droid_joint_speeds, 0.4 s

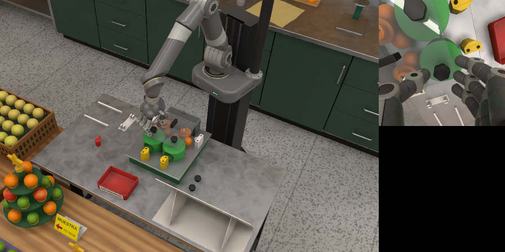R joints -10 19 -9 118 -9 50 -6, 525 17 213, 1 0 -100, 99 -14 1, 41, tips 0 -33 176, 30 31 178, 0 31 178, -30 31 178. Torso joints 811. Base. Camera 1385 1008 1572, -52 -46 -72, -69 72 4

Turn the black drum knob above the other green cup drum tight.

[0.35, -0.01, 0.40, 0.00, -0.19, 0.00, -1.82, 0.73, 0.000, 0.000, 0.000, 0.000, 0.000, 0.000, 0.000, 0.000, 0.000, 0.000, 0.000, 0.000, 0.000, 0.000, 0.000, 0.000]
